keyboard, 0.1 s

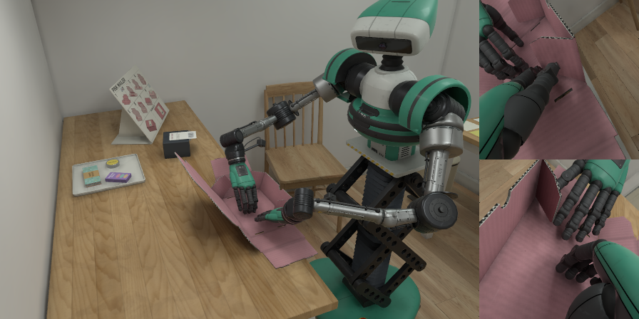R 9 738 1070, 0 100 0, 34 0 -94, 67, tips 15 7 125, 21 90 125, 4 90 125, -12 93 122, -27 91 108. L 115 752 899, -1 100 0, 43 1 -90, 30, tips 55 -104 74, 27 -143 97, 4 -154 102, -18 -145 97, -39 -123 85. Base. Camera 1605, -1 47 88, 100 2 0

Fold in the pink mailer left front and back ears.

R> z6 L> a1 x1
